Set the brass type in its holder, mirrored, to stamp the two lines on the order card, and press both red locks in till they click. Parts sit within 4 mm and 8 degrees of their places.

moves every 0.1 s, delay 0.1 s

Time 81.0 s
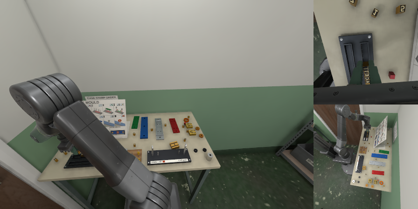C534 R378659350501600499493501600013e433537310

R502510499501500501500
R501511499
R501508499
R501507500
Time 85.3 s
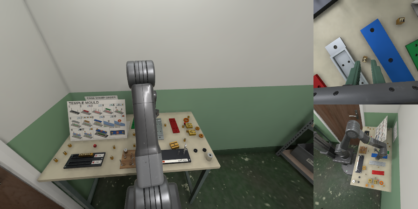C534 R493656410496597477406505534023e489540354

R547501523498487503500
R543504521498488502500
R535506517499490502500
R524507512499493502500
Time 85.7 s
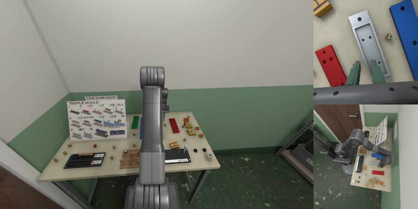C534 R513657420497596473401501516023e498548363

R513505506500496501500
R505502502
hold
hold
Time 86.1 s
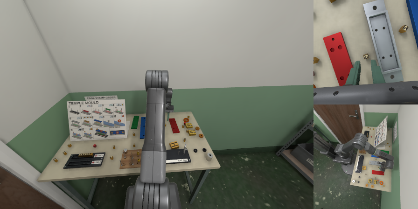C534 R518659422496596473401499511023e500550365

hold
hold
R498499499
hold
hold
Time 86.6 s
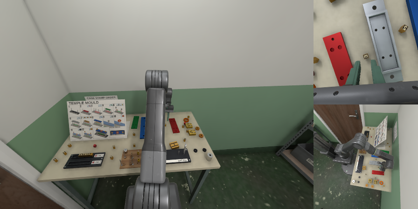C534 R518659422497596473401500511023e499550365

hold
R499496499503497505506
R499493499507494510500
R500491498509493513500
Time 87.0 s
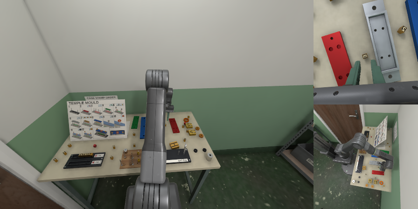C534 R517658422491597477401492507024e501548362

R500493497509493513500
R500499498509494512500
R499505499509494512500
R499507500509493512500
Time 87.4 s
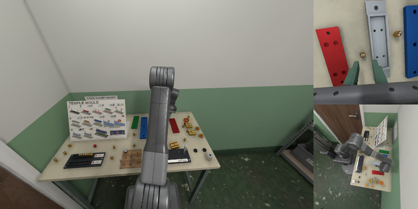C534 R517657422474596488404473495029e506545359

R499506500509494511500
R499503499506497506500
R499500499502499502500
hold
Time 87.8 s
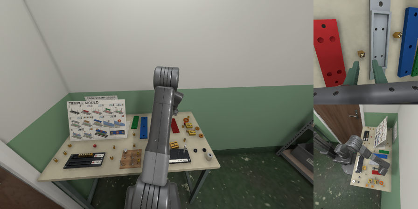C534 R517659422465593495408464486029e509545359

hold
R499506497
R498513495
R498517495
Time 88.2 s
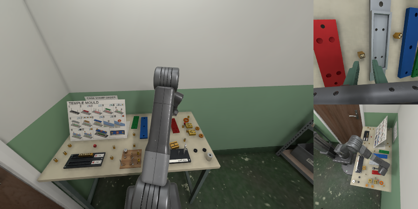C534 R517662421465593494408464487029e509546360

R498517495
R498513496
R499509498
hold
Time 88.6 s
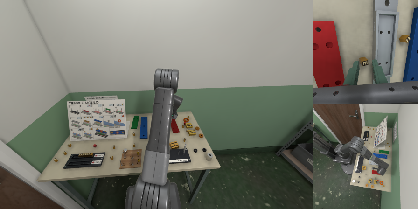C534 R516668420465593494408464486029e510548362

hold
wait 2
R499500499500500500472
hold
hold
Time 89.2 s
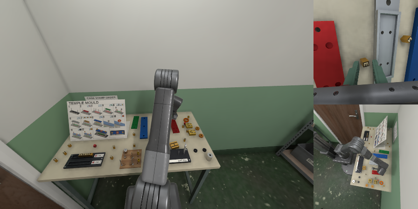C534 R516669420465593494408464487029e510548362

hold
hold
hold
R499499500
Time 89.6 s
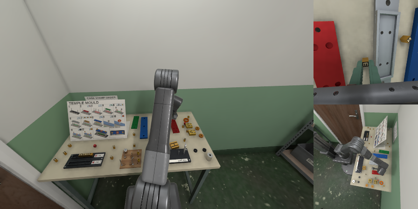C534 R516668420465593494408464487013e510548362

R499490500501499500500
R497478498501497499500
R488467492503493498500
R477464487504490498500
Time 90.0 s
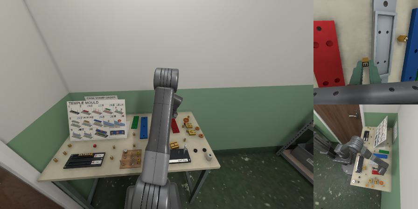C534 R515662419466594494408465483013e507543357

R465473482505488498500
R456486478505487498500
R452495475504486497500
R451499475504486497500
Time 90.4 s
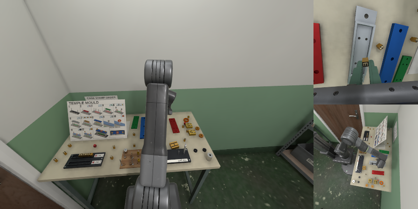C534 R499653412470595496412470464013e497533346

R451500475504487498500
R452499475504487498500
R452499475504487498500
R452499475504487498500
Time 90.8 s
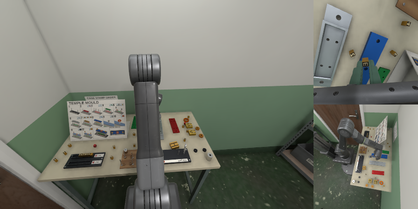C534 R478653401475597496420477445013e485529338

R452500475504486497500
R452499475504486497500
R452499475503487498500
R452499475503487498500
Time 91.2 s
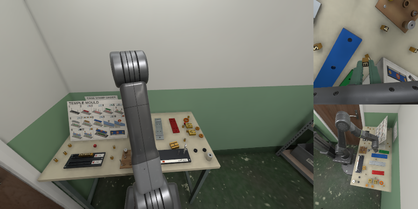C534 R457653391480598497432484428013e475526330

R452500475503486498500
R453500474503486497500
R453499475502487497500
R452499475502486498500
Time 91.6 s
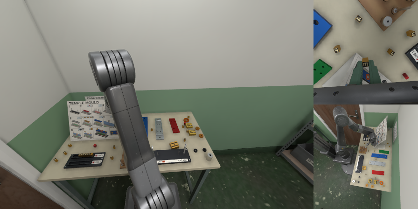C534 R436653380485599498447491415013e466526323

R452500476502486498500
R453499475502486498500
R453499475502486497500
R453499475502486497500
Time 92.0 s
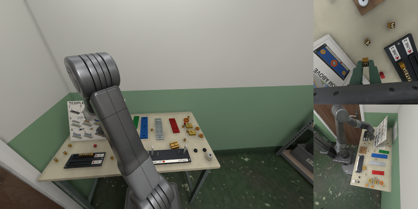C534 R415653370490599498466495406013e455527318

R453500475501487497500
R453499476501487498500
R453499476501486498500
R453500476501486498500
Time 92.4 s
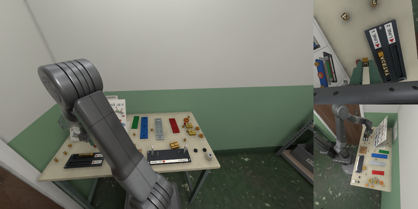C534 R394653359495600499486498401013e444531313

R457504477501487497500
R463507481501489498500
R476510488500492499500
R488512493500495500500
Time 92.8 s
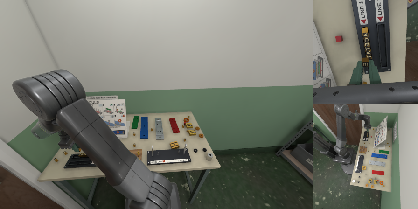C534 R376656350499600500504500400013e434537310

R496508497500498500500
R500502499
hold
hold
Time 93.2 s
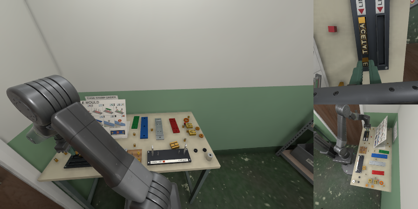C534 R374659349500600500507500400013e432539310

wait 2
R502499500
hold
R502499500
hold
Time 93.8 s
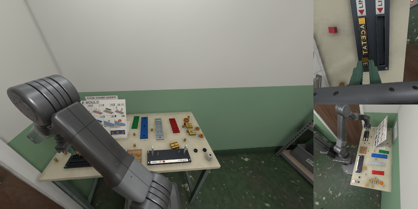C534 R375659349500600500507500400013e432538310

hold
hold
R501506500
R501513500
R501514499
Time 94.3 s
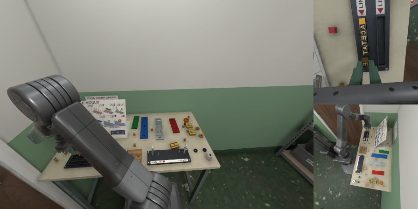C534 R375661350500600500507500400013e430540310

R501510499
R502508500
R503507500
R503504500
